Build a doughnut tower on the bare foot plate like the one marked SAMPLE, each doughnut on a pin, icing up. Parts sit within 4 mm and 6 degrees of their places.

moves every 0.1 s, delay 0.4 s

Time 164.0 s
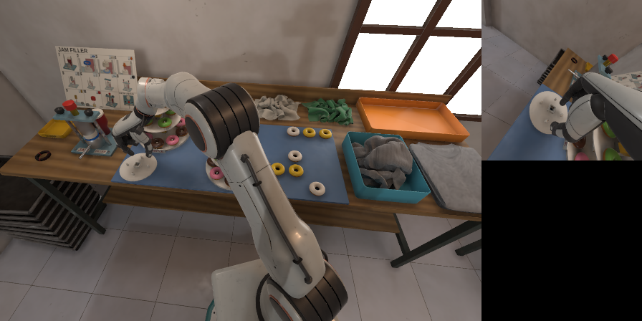C549 R400656392502600499401502510030t522531676i521603678m509561605r486557594l470555584e493557320

hold
hold
hold
hold
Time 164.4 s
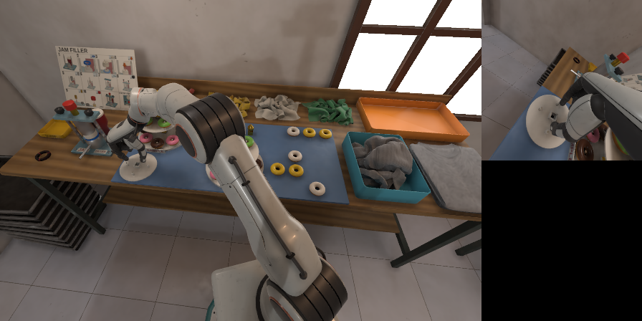C549 R395661393501600499401501510030t522531676i521603678m509561605r486557594l470555584e491560321

hold
hold
R502498499
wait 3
R501504499t500504500i500494500
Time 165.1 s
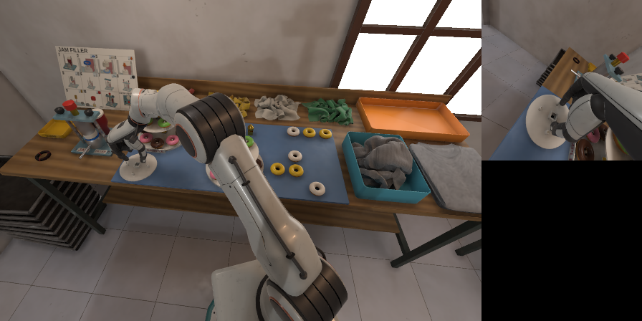C549 R395661393500600500401500510030t522531676i521603678m509561605r486557594l470555584e491560321

R502509499
R502511498t500504500i500494500
R501508499t500503500i500495499
R501507499t500503500
R502507499t500499500i500499500
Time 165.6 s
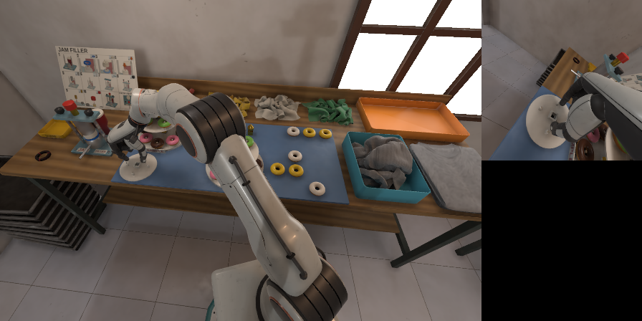C549 R395661393500600500401500510028t522532676i521602678m509561605r486557594l470555584e491560321

R502506499t500505499i500493499m500501499r500500499l500500499
R501503500t501515496i502483496m500500496r500500496l500501497
R501501500t502526493i504474492m500500495r500500496l501500496
Rt501518495i502483494m500500495r500500496l501501496
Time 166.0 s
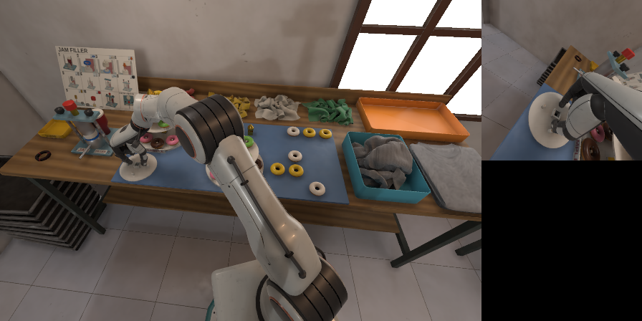C549 R395666392500600500401500510020t522537676i522595678m509561605r486557594l470555584e490561322

R501499499t499493503i498511503m500500503r500500503l500500503
Rt499491503i498513503m500500503r500500503l500499503
Rt499490503i498513503m500500503r500500503l500500503
Rt500499500i500498500m500500502r500500502l500500502
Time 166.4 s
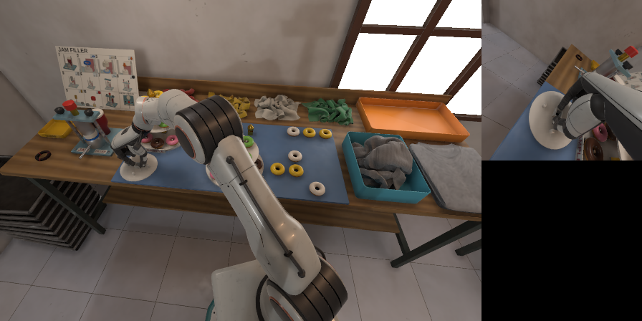C549 R395668393500600500401500510007t522545674i523585676m509561601r486557590l470556581e490562323

R501501499t500503499i500494500
R501502499i500493499
R502502499i501493500
Ri501494500
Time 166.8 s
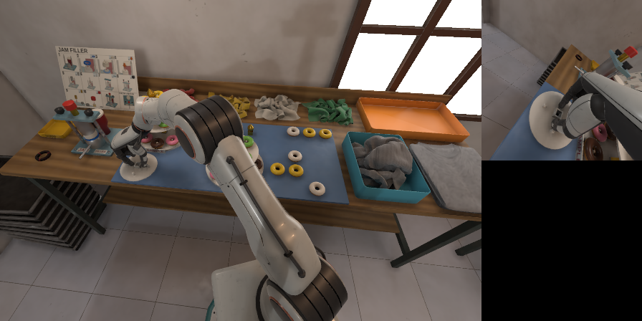C549 R395668393500600500401500510019t521538677i521594679m509562604r486557593l470556584e490562323

Ri501494500
Ri501493499
Rt500499500i501492499
Rt500504499i500494498r500500499l500500499
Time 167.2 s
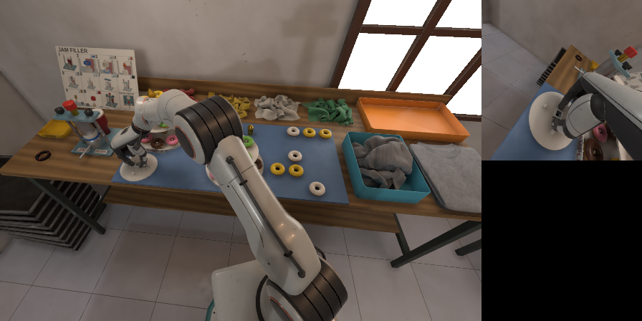C549 R395668393500600500401500510013t521540676i522588679m509561605r486557594l470555585e490562323

Rt501512497i501490496m500500496r500500496l501500496
R502499499t502519495i503485494
R502493499m500500495r500500496l501501496
R501482499i502485495m500500495r500500496l501501496
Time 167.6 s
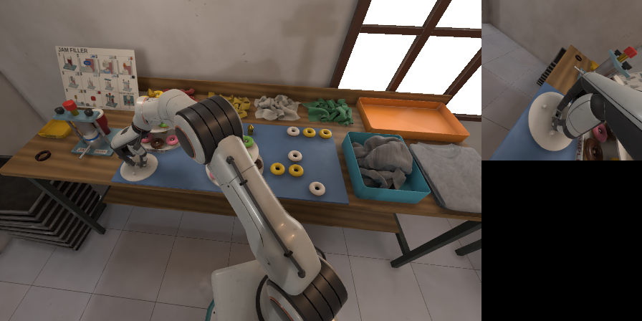C549 R395668393500600500401500510011t521540677i523582679m509562605r486557594l470555585e490562323

R501468499r499500496
R506459499m500500496r499501496l500501497
R518457500m500500496r500501496l500501497
R531460500
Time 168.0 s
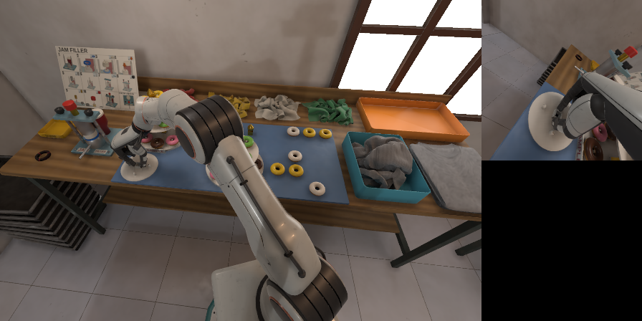C549 R395667392500600500401500510008t522542676i523582678m509562601r486557590l470556581e490562322

R542465500m500500496r500501496l500501497
R548470500
R550472501m500501496r499501497l500501498
R550473500
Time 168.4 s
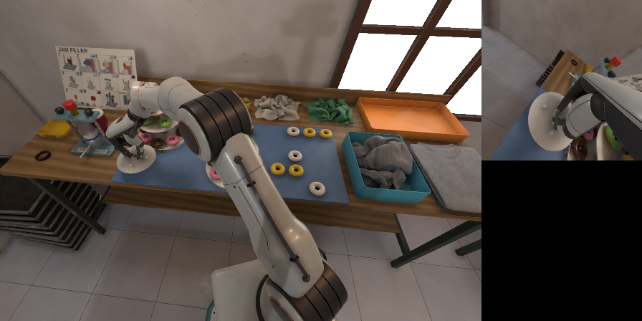C549 R400650392500600500401500510009t522542676i523582678m509562595r486557584l470558576e497552317

R550474500m500501498r499502499l500501499
R551474500
R550476500
R552476500499500499500t501517496r500502499
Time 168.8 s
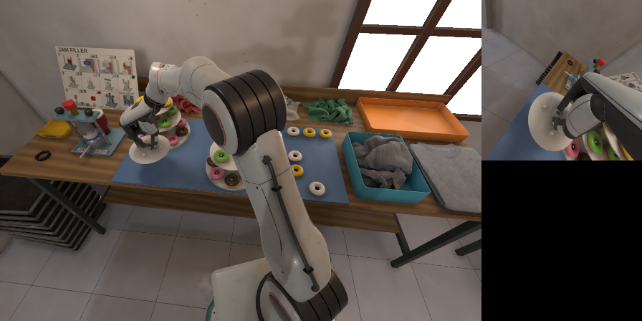C549 R418639393499600501401499510009t522542676i523582678m510563591r486558581l469559573e506544312

R552477500
R553477500
R552478500
R554479500
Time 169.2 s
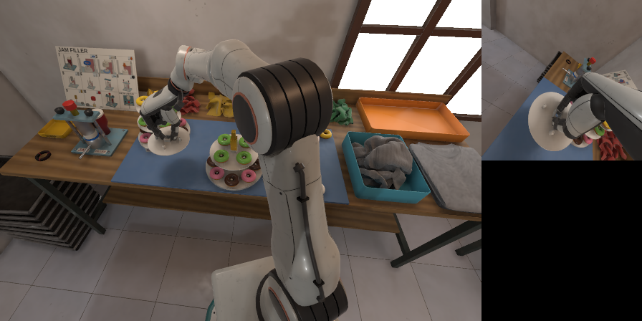C549 R439628393499600501401499511009t522542676i523582678m510564589r485560580l469560572e517537305

R553481500499500499500
R553482500
R551485500
R547491500
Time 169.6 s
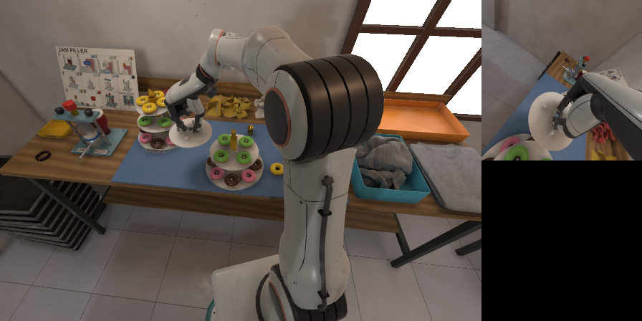C549 R464617393499600501401499511009t521542676i522582678m510564589r486561579l469560572e527532297

R541498500
R531504500
R516511500
R506514500
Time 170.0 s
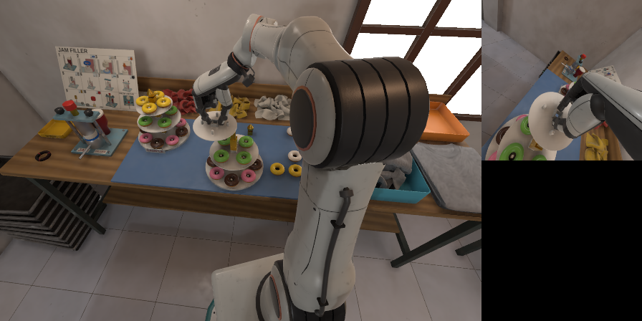C549 R483611393499600501401499511009t521543676i522582678m510564589r486561579l469560572e531531294

R502510500
R501504499
hold
hold
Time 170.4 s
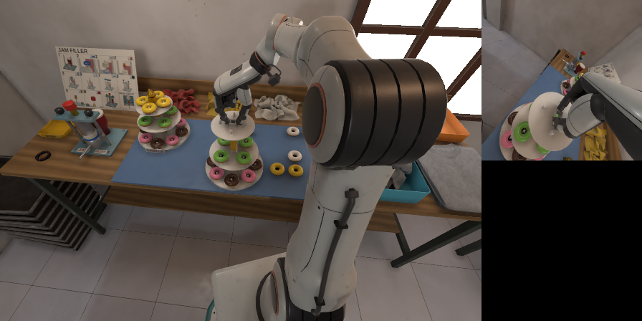C549 R496614393499600500401499511009t521542676i522582678m510564589r486561579l469560572e534531294

R500501500500501500500
R499503501500502500500
R499504500
R500503499500501500500
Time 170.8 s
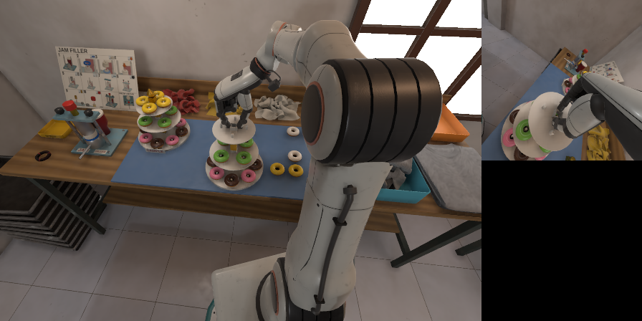C549 R497616393500600500401500511009t521542676i522582678m510564589r486561579l469560572e534531295

R500503499
R500503499
R500503499
R501502499
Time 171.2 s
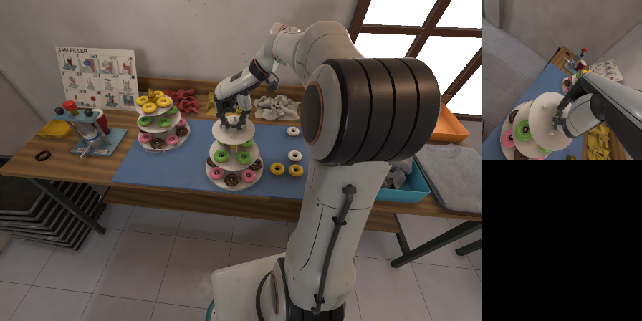C549 R496617394500600499401500513009t521543676i522582678m510564589r486561579l469560572e534531295

hold
hold
hold
R500504499
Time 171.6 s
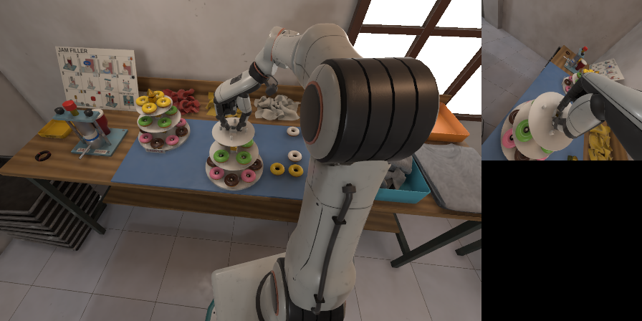C549 R496619394500600499401500513009t521542676i522582678m510564589r486561579l469560572e534531295

R500510499
R501513499
R501513499
R501510499
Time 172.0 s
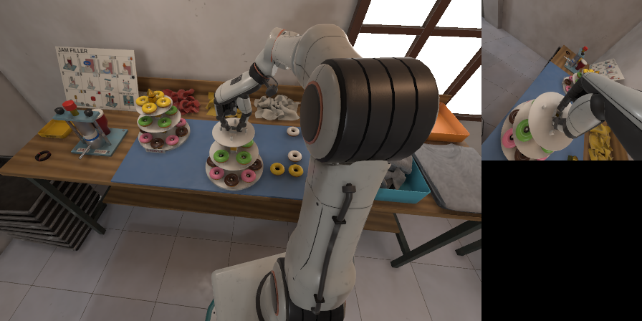C549 R496620394500600499401500513009t521543676i522582678m510564589r486561579l469560572e534531295

R500507499
hold
R501500499
hold
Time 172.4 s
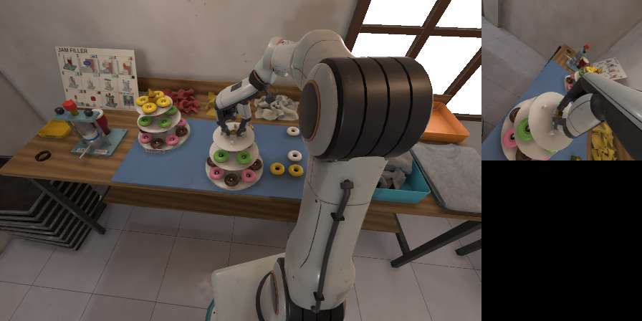C549 R496626394500600499401500513009t521543676i522582678m510564589r486561579l469560572e534532297

hold
R501501499t502513497i502488496
Rt501504499i501496499
Rt500499500i500501500
Rt500499500i500501500
Rt500498500i500502500
Rt500498500i499503500
Rt500495500i499508500m500499502r500499502l500499502
Rt500494500i498512500m500500503
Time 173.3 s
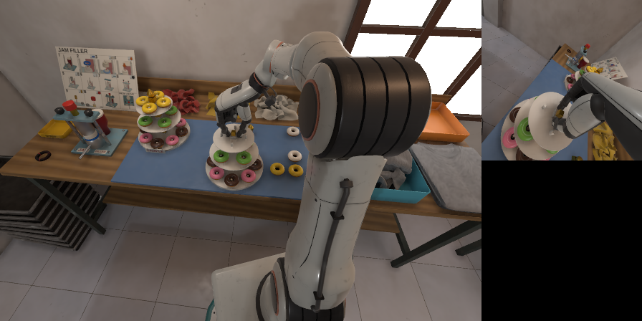C549 R496627394500600499401500513011t521541676i523583678m510564589r486561579l469560572e534532297

Rt500494500i498512500m499499510r500497508l500498505
Ri498509500m499499506r500498505l502497508
Rt500501501i499505501m499499512r500498511l502497510
R500500500t501506500i501496500m500500507r500499507l501499506
R500499500t501516497i502484497m500501501r500500501l500501499
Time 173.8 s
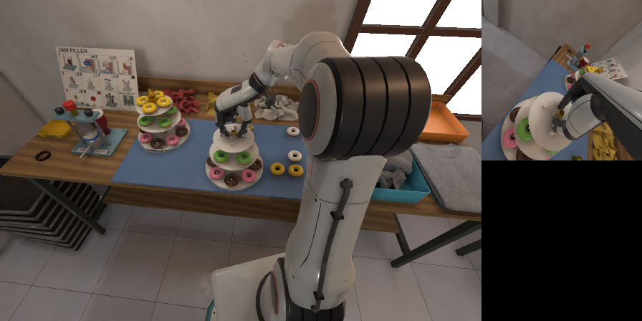C549 R496627394500600499401500513018t521537676i522590678m510563591r486560581l468559574e534532297

R500495499t502526492i504473492m500500495r500500496l501501496
R500489499t499495501i499506501m500500503r500500502l501499502
R500485499t499491502i498509502m500500503r500500503l500500503
R500486499t499491502i498510502m500500503r500500503l500500503
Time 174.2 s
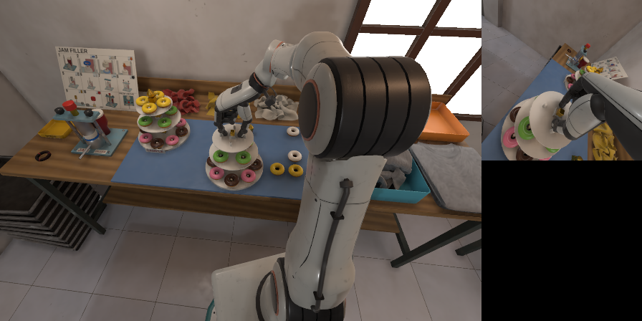C549 R496627394500600499401500513014t522541676i522592677m509561603r486557593l470556584e534532297

R501491499t500496501i499504501m500500502r500500501
Rt500501500i501500500
R500499499i500499500
hold
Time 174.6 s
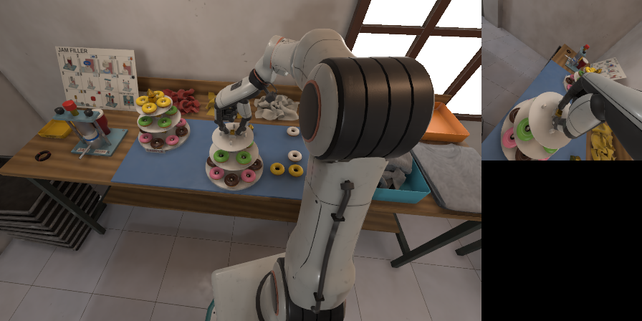C549 R496623394500600499401500513014t521541676i522591677m509562604r486557593l470555584e534532296

hold
Ri500499500
hold
R500500499
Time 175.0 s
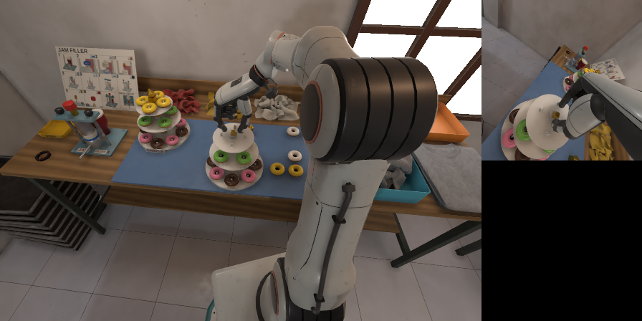C549 R496621394500600499401500513018t521539677i522595678m509562606r486557593l470556585e534531296

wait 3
R501492499t501495500i500505500
R505484499500502501500t501489500i500510500
R520481497500505501500t500485500i500515500
R535484495500509500500t500483500i500516500
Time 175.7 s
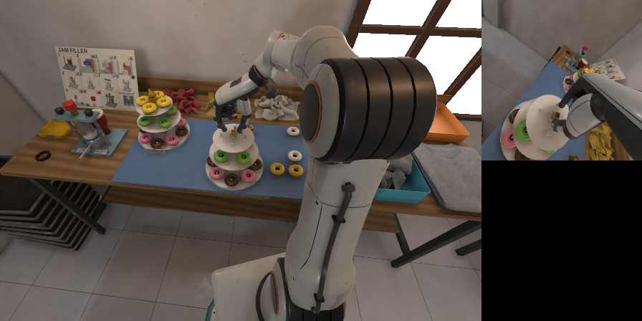C549 R496622394500600499401500513018t521539677i522594678m509562606r486557593l470556585e534531296

R546494493500512500500t500485500i500515500
R551504493500513499500t500490500
R552512493500515499500
R551517493500516499500
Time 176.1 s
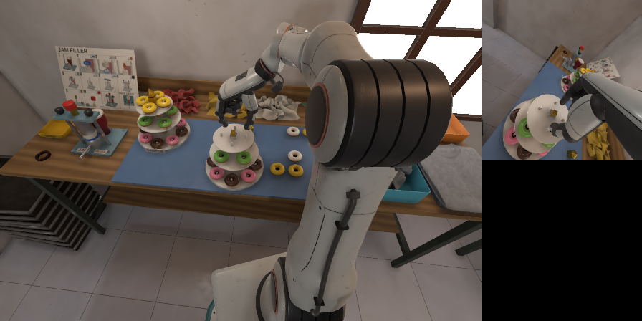C549 R502616393499600499402499518038t521526677i522608679m509562606r486557594l470556585e535531293

R550521493500517499500
R546524494500516499500
R544528494500516499500
R543533494500517498500
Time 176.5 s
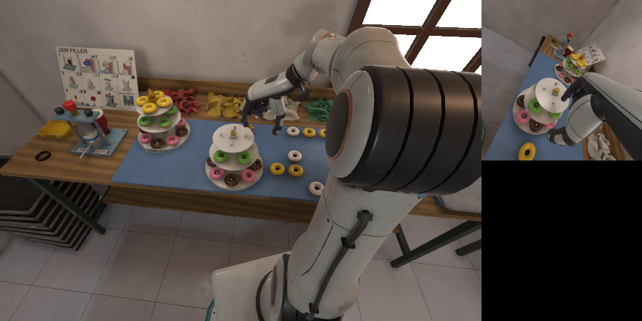C549 R523618391499600500408499539056t521513677i522620679m509562606r486557594l470556585e537529285

R538537494500516498500
R534540495500515498500
R528544495500514498500
R521545496500512498500
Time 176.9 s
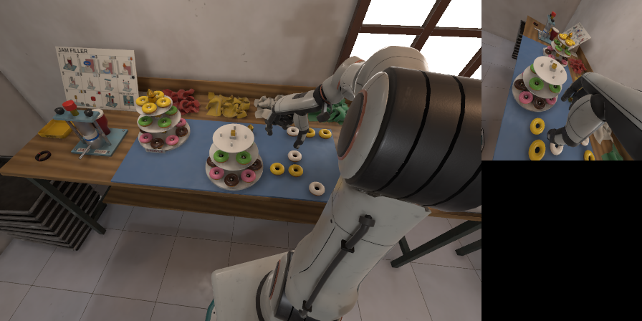C549 R543629388498600500421499561056t521513677i522620679m509562606r486557594l470556585e539529283

R513541497500508498500
R506531498501504499500
R502519499501502499500
R500509500
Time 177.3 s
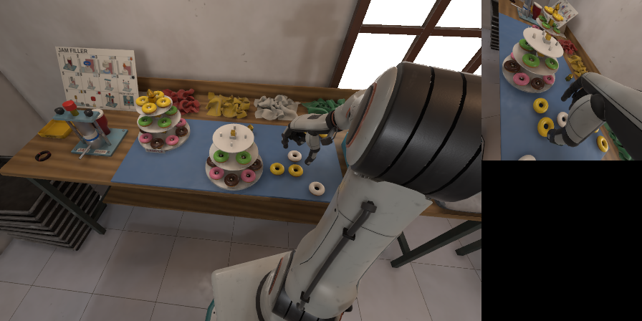C549 R558650386499600499438500578056t521513677i522620679m509562606r486557594l470556585e544530288

hold
hold
hold
hold
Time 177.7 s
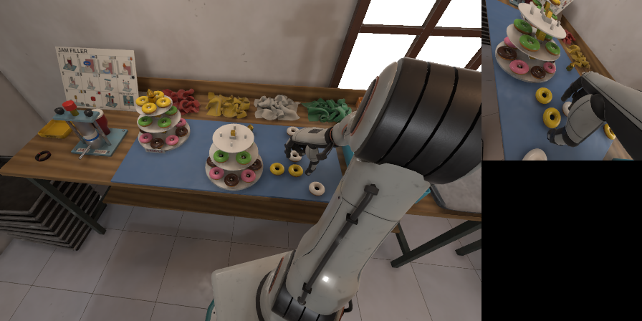C549 R560659386499600500441500581056t521513677i522620679m509562606r486557594l470556585e546531292

R500508499t500506500i500499500
R501515499t500512500i500493500
R501518499t500514500i500490500
R500515500t500511500i500489500
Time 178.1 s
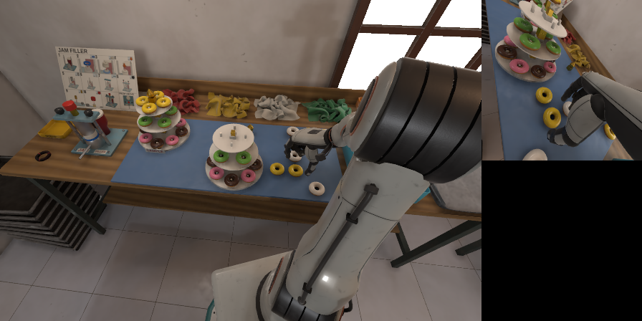C549 R560660386500600500441500581056t521513677i522620679m509562606r486557594l470556585e546531292

R500511500t500502500i500489500
R500507499t500502500i500494500
Rt500500499i500498499
Rt500504499i500498499m500500497r500500498l500500498
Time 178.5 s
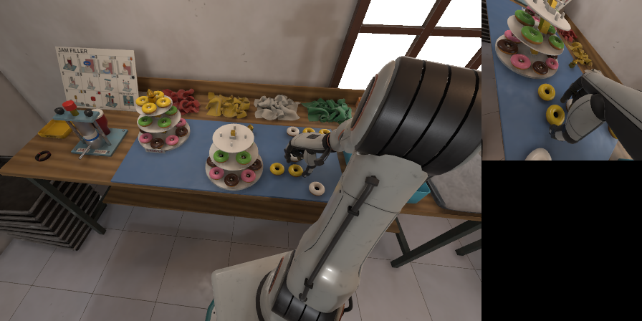C549 R560666386500600500441500581039t521526677i522611679m509562606r486557594l470556585e548532295

Rm500499495r500500496l500500496
Rt500504500i500497500r500500496
Rm500500496r500501496l501501496
R500498500i500496500m500501497
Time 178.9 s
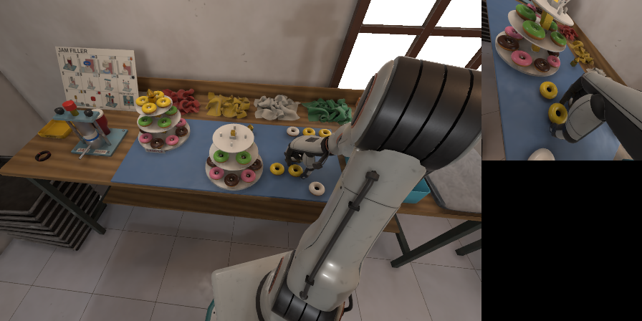C549 R560669386500600500441500581034t521528676i522605678m509562606r486557593l470556585e549533297

R500492500t500504500m500501497r500501498
R499483500i500496499l500500499
R497469500500498500500i500495499r499501499
R493459499500496500500
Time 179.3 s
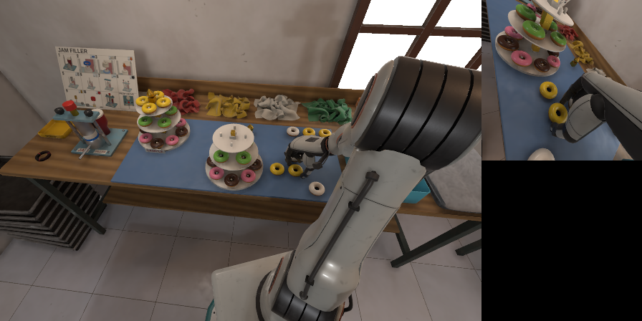C549 R560669386500600500441500581032t521529677i522604678m509561600r486558588l470557580e549533297

R484453499500494500500
R474455498499492500500
R467457498499490500500
R463460498499489501500
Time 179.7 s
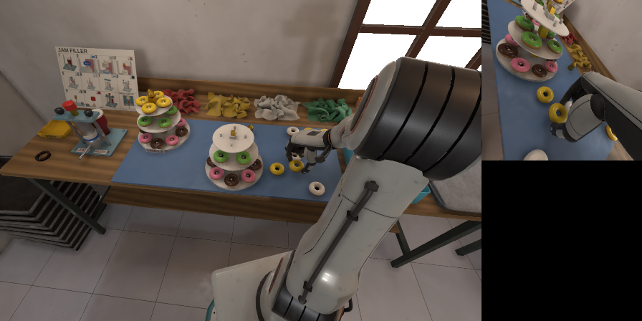C549 R559656386500600501439499579032t521530677i521603678m509562597r486558586l469557578e545531290

R460463498499489501500
R458466498499489501500
R456468498500488501500
R454470498500488501500
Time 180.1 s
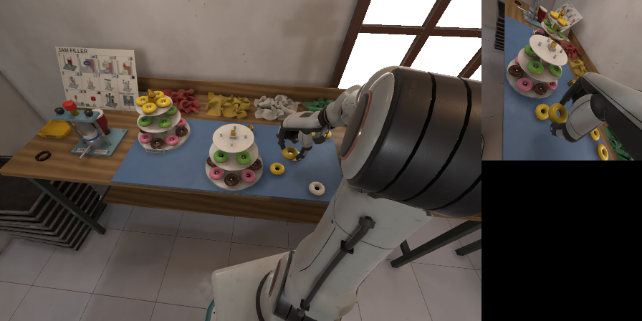C549 R546638385501600501429500570031t521530677i521602678m509562597r486559586l469557578e539528280

R454473497499489501500
R452475497499489502500
R454479497500491502500i500498500
R456483497500492501500
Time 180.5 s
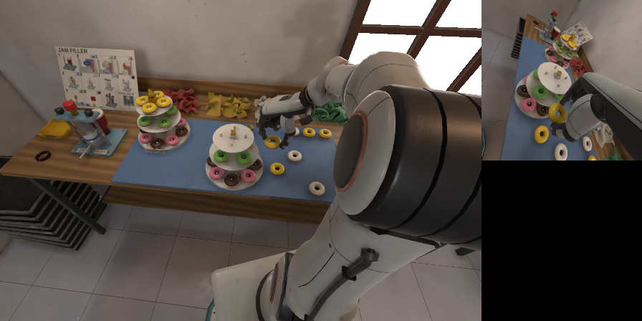C549 R527624385501600501418501557031t521530677i521602678m509562597r486559586l469557578e536528274

R461490497500494501500m500500501r500500501
R468497498500496502500t500501500i501498500l501500501
R478504499500497502500m500500502r500500502l501500502
R486508499i500499500m500500502
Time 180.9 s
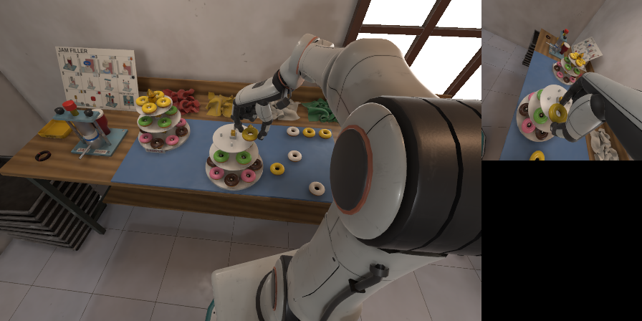C549 R507614383502600500410501544030t521531677i521603678m509562597r486559586l469557578e535527273

R494508499m500500502r500499502l500499502
R499505499t500501500m500500502r500499502
R501502499m500500502
Rm500500502r500500501l501500501
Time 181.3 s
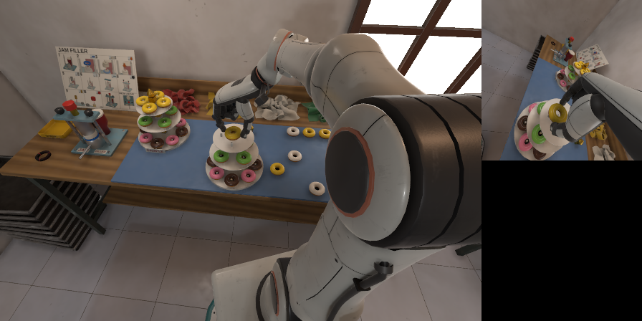C549 R496615383501600500408501540031t521530677i522603678m509562599r486558588l470557580e534528274

Rr500500501
Rl501500501
R500500500m500500501r500500501
R501505499
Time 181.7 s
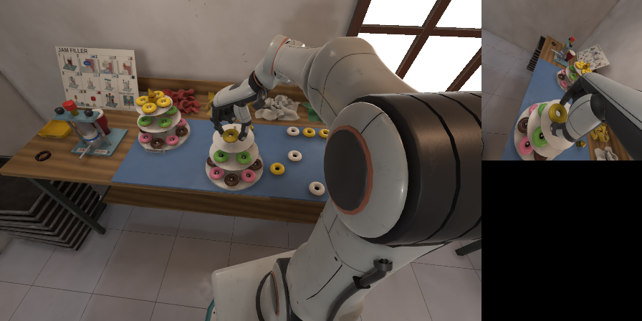C549 R495617383500600500408500540031t521530677i521603678m509562601r486557590l469556581e534528275

R501510499
R501513499
R501513499
R501512499
R501510500
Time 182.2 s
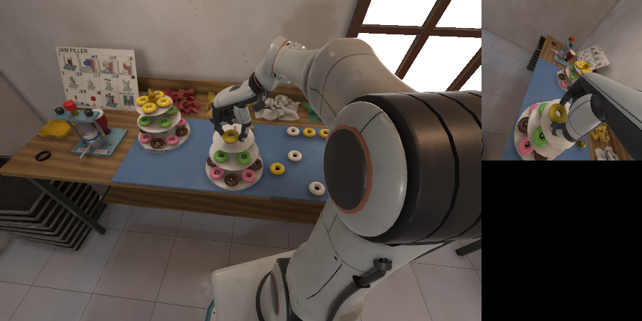C549 R496619383500600500408500540031t521530677i521603678m509562603r486558591l470556583e534528275

R500507499
R500503499
hold
R501500500
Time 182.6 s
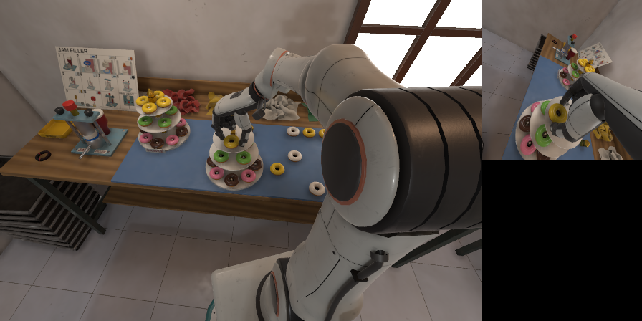C549 R496625383500600500408500540031t521530677i521603678m509562603r486558591l470556583e534528277

hold
hold
hold
Rt500500499i500499500
Rt500500499i500499500
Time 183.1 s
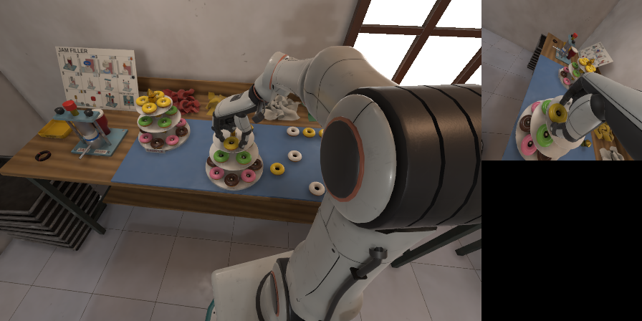C549 R496626383500600500408500540031t521530677i521603678m509562603r486558591l470556583e534528277

Rt500499500i500501500
Rt500498501i500502500
Rt500498501i500503500
Rt500497500i500503500
Rt500493500i500507500m500500501r500500501l500500501
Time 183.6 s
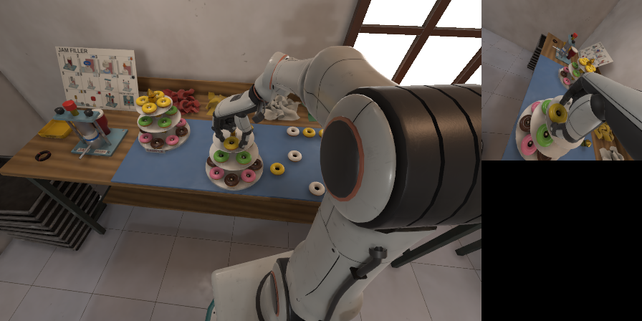C549 R496626383500600500408500540032t521529676i521603678m509562603r486558591l470556583e534528277

Rt501488500i500512500m500500502r500500502
Rt501488500i500512500l500500501
Ri500507500
Rl501500501
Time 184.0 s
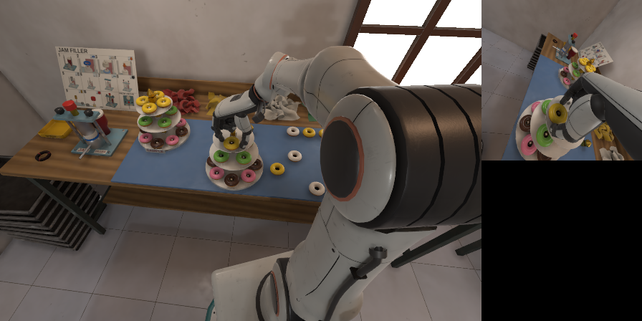C549 R496626383500600500408500540037t521526677i521607678m509562603r486558592l470556583e534528277

hold
R500495499
R500488499
R506479500500501500500
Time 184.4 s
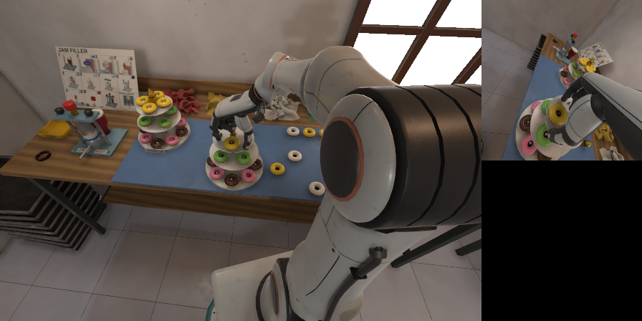C549 R496626383500600500408500540056t522513677i521620678m509562605r486558593l470556584e534528277

R519473502500503500500
R533475504500505500500
R545488505499506500500
R553502506499508500500
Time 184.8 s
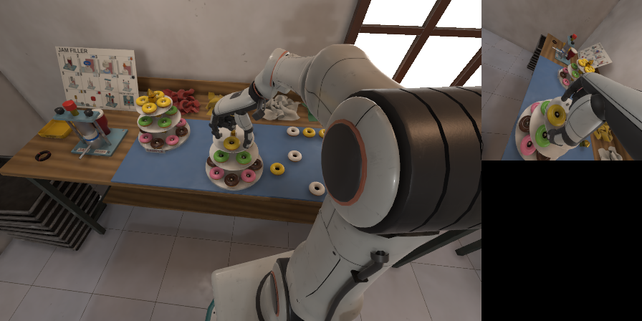C549 R496623382500600500408500540057t522513677i521620678m509562605r486558594l470556585e534528276

R553514507500509500500
R550524506500510499500
R543534504499510499500
R536541503499510499500
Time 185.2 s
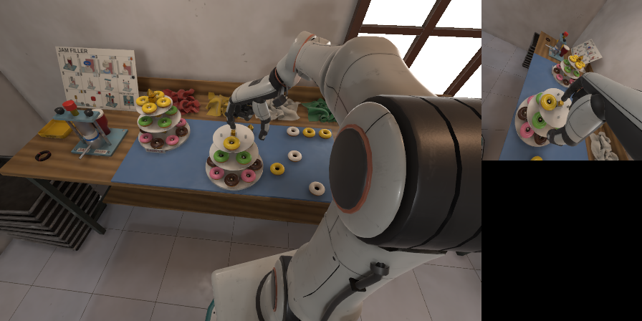C549 R514615385499600500413499549057t522513677i521620678m509562605r486558594l470556585e535527274

R530548503500510498500
R522551501500509498500
R515554500500508498500
R509549499501507499500
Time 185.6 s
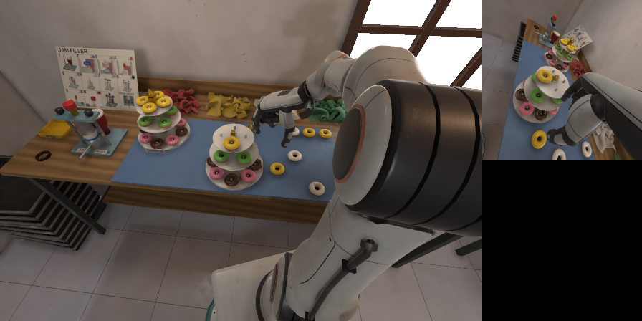C549 R531626387499600500420499560057t522513677i521620678m509562605r486558594l470556585e537528277

R505541498501505499500
R502529498
R500517499
R500507499
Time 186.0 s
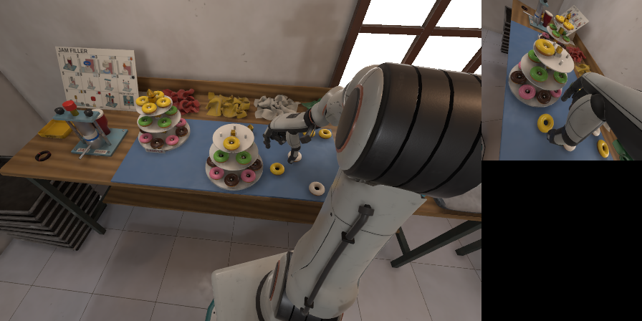C549 R540651388499600499429500571057t522513677i521620678m509562605r486558594l470556585e541530288

R500502499
hold
hold
hold
